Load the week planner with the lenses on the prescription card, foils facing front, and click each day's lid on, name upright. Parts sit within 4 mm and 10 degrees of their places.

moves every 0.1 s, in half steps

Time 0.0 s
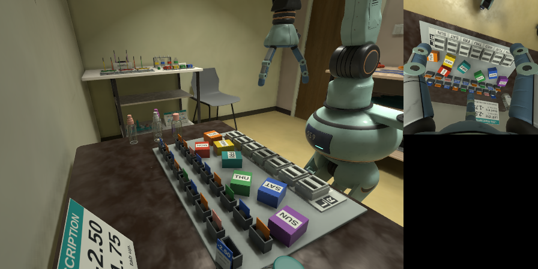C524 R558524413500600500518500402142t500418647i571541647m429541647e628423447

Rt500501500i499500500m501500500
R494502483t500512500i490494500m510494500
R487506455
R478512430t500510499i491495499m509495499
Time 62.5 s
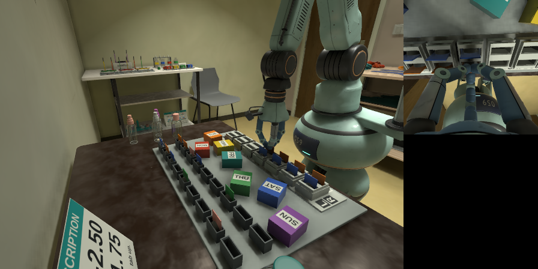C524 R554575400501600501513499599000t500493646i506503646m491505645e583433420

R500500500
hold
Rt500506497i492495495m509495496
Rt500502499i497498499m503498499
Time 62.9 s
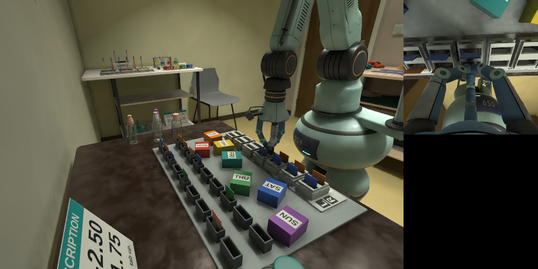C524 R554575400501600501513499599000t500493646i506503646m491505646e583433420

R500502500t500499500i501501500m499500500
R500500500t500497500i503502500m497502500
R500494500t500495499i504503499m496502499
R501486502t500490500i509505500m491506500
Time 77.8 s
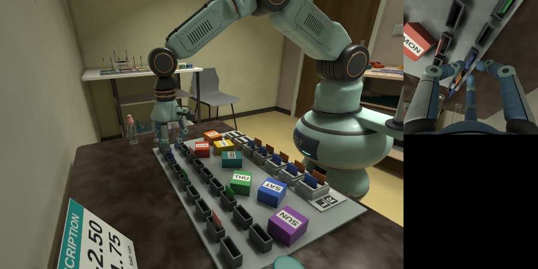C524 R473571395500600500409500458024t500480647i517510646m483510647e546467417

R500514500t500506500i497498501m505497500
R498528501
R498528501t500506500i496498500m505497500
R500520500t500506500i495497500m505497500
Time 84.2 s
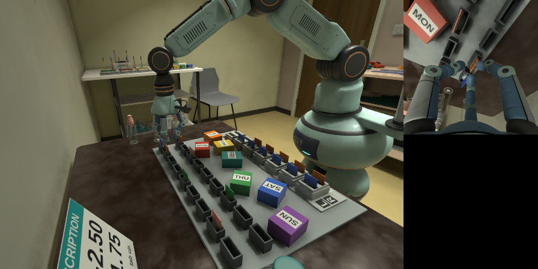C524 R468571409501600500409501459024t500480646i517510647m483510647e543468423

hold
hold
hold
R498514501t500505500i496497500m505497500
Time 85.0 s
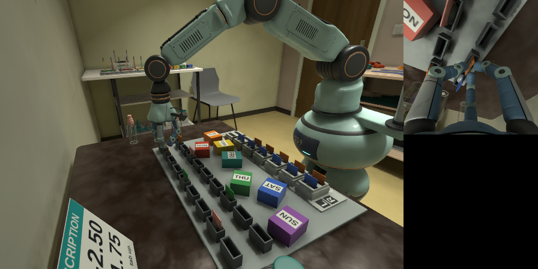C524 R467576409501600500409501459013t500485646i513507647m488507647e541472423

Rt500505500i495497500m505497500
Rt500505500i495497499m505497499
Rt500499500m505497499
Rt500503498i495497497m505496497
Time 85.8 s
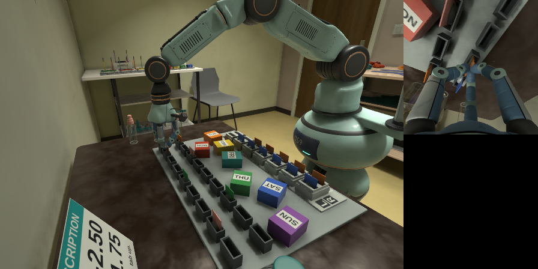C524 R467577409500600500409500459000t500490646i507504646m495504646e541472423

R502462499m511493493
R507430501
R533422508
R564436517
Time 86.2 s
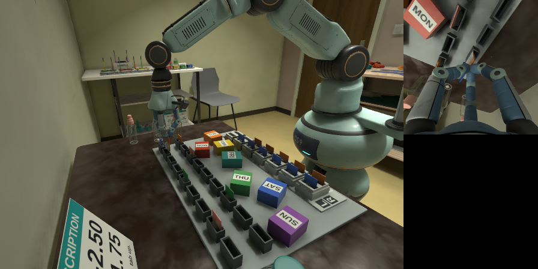C524 R470565410500600500409500459000t500492645i506503645m495502646e546464424

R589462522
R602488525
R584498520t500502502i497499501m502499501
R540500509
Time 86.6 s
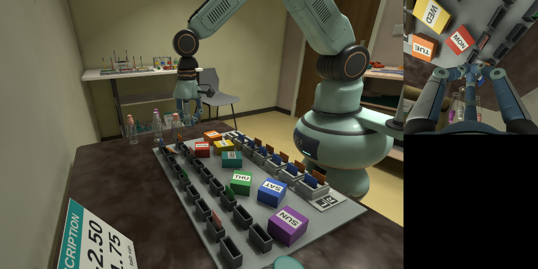C524 R489560415500600500409500459000t500492646i506503646m494503647e560448427

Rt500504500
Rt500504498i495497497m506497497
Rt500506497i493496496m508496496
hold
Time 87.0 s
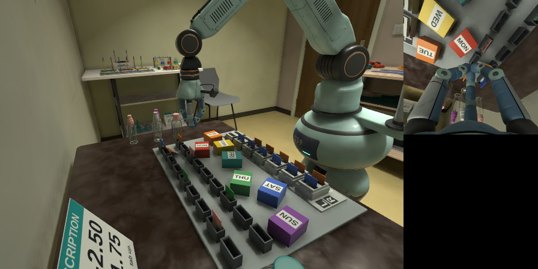C524 R490560415500600500409500459000t500492647i506504648m494504648e560447427

R496502504t500505498m507496496
R484512517t500499499i499500498m501499498
R470524533t500492499i506504499m493504498
R454534547t500489499i510506499m489506499
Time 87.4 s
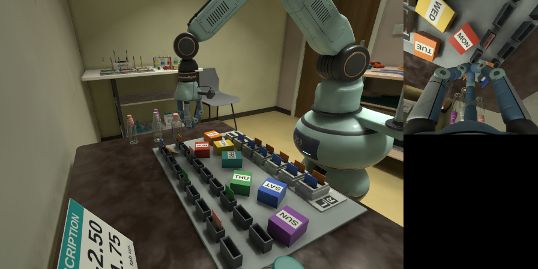C524 R487562418501600500409501459003t500490647i508504647m493504647e557450429

R449540555t500490500
R454538550
R463528539501498502500t500498500i503502500
R481514521
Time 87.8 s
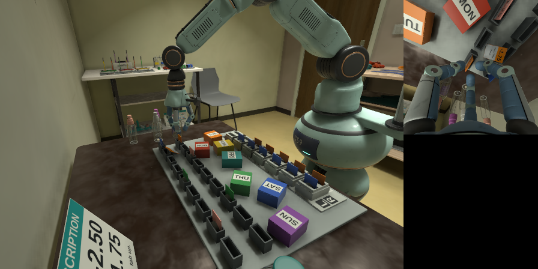C524 R478570428501600500409501458022t500480647i516509646m483509647e548459433

R495504507
hold
hold
R499514498t500505500i496498500m505497500
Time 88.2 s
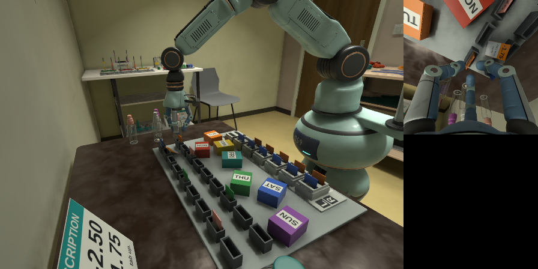C524 R476571430500600500409500458024t500480647i517510646m483510647e548460433

R499528498
R500530500t500505500i496498500m505497500
R500520500t500505500i496498500m505497499
R502510499500502500500t500505500i496498500m505497499
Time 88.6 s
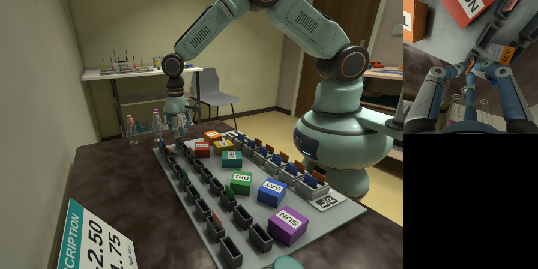C524 R476576429500600500409500458012t500486647i513508646m489506647e546462433

Rt500505500i496497500m505497500
R500500500t500505500i496497500m504498500
Rt500499500i496497500m499500500
Rt500499499i495497499
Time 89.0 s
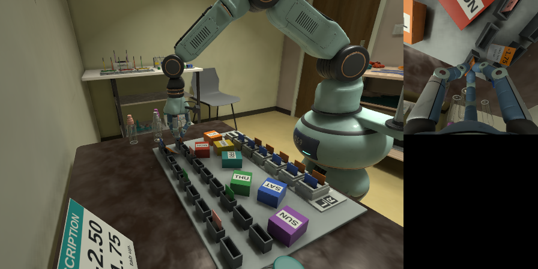C524 R476576429500600500409500459005t500490647i509506647m492505647e546462433

Ri495497499
Rt500505498i497498498m505497498
Rt500510496i494496496m510494495
Rt500513495i491494493m514492493
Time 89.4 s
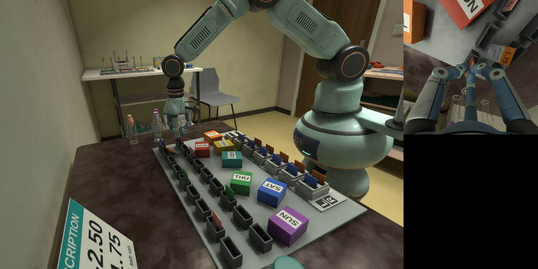C524 R476577429500600500409500459002t500490646i506504646m493505646e546463433

Rt500511495i490493493m512492493
Rm511492493
Ri490492493
Rm510492493
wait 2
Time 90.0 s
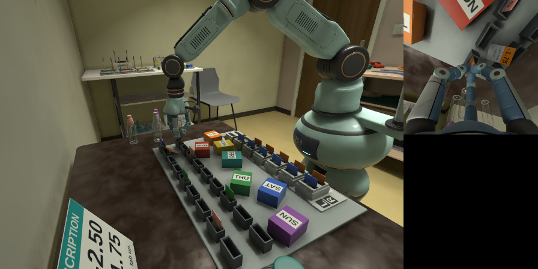C524 R476577429500600500409500459000t500491647i506504646m494504646e546463433

R500462500
R506426499
R536420500
R566436498
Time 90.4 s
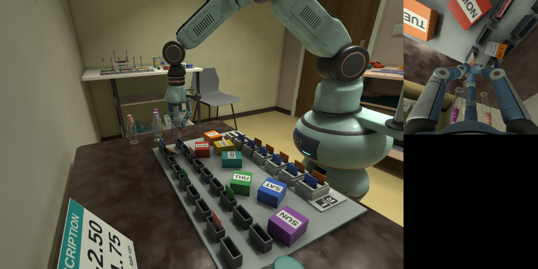C524 R479565429500600500409500459000t500491647i506504646m494504646e552454433

R589462495
R606488496
R610500496
R610502496
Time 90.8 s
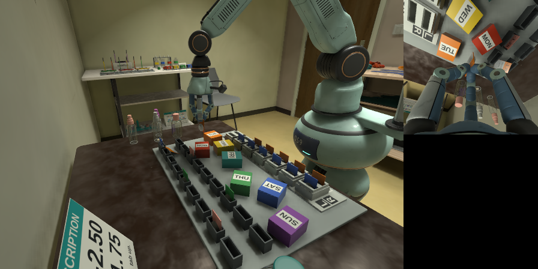C524 R501560429500600500409500459000t500491647i506504646m494504646e567441433

R612500495i491491493m510491493
R609500494
R609500494
R607502495
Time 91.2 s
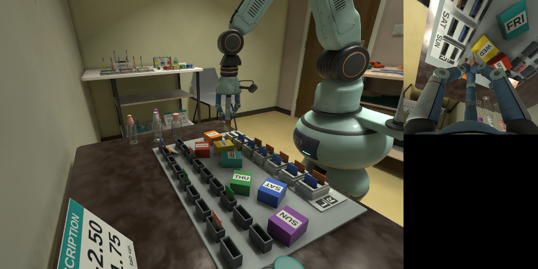C524 R525560428500600500409500459000t500491647i506504646m494504646e582432434

R595510497
R575516498
R539512498
R513504498
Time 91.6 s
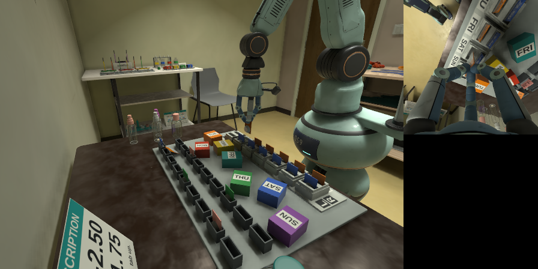C524 R541562428500600500409500459000t500491647i506504646m494504646e590428434

hold
hold
R498516501500504500500
R496532500500508500500
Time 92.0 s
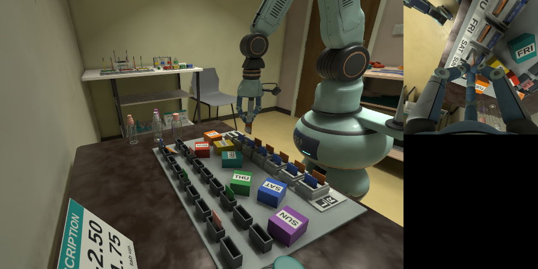C524 R542564427500600500408500460000t500491647i506504646m494504646e589429434

R497536499
R500532500i492491494m509490493
R503536501
R501540502
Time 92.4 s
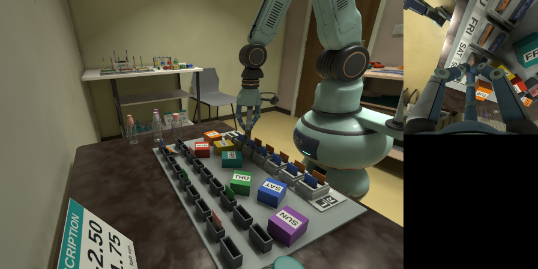C524 R541571427500600500408500462000t500491647i506504646m494504646e581432433

R500526500
hold
R500500500
hold
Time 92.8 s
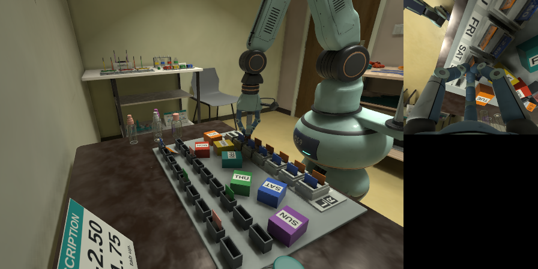C524 R541575428500600500408500462000t500491647i506503646m494504646e578434432

hold
hold
Rt500505497i496496497m505495496
R500502500t500501500i499500500m501500500
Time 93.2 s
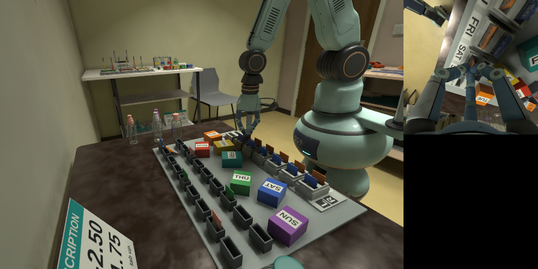C524 R541575428500600500408500462000t500490647i506503646m494504646e578434432

R500500500t500498500i502501500m498501500
R500494500t500496500i504502500m496502500
R502486499t500490500i510505500m491505500
R497482499t500490499i510505500m491505500
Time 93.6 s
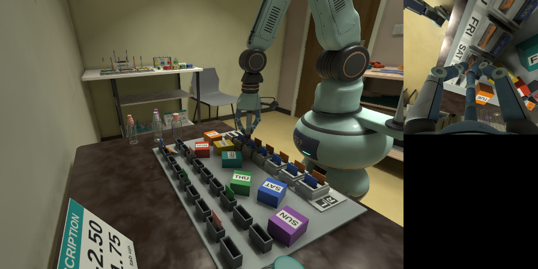C524 R541574427500600500408500462011t500485647i510506646m489506646e580433432

R470480499500492500500t500495499i507504500
R441480498500484500500
R419488496500472500500t500501500
R406496496500464500500
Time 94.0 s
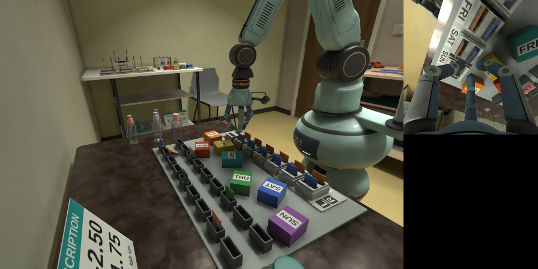C524 R533570427500600500411500454024t500479646i517510646m483510646e577434432

R401500494500460500500
R401500494500460500500
R402500496500460500500
R403500495501460502500
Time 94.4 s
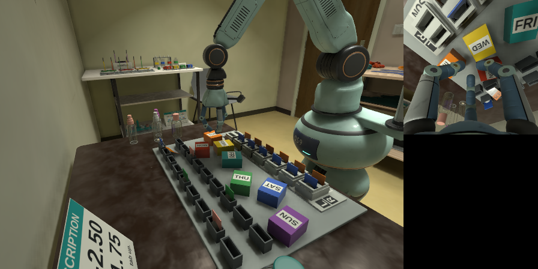C524 R508570426501600500432501427024t500480646i517510646m483510646e565442432

R402500493501458502500
R401500494499458503500
R401502494498460501500
R403502495500460500500
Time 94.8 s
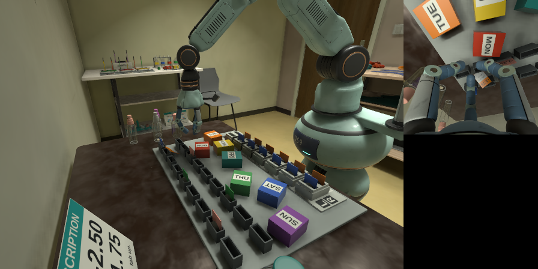C524 R487570424501600500458501409024t500480646i517510646m483510646e554453431

R402500496501460502500
R402500496499462503500
R412504495499468503500
R428508496499476503500
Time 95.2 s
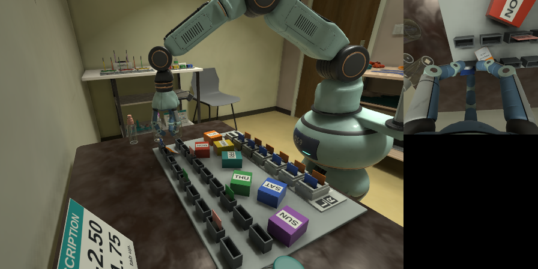C524 R466570423501600500485500401024t500480646i517510646m483510646e542468430

R459506498501488502500
R487502500
hold
hold
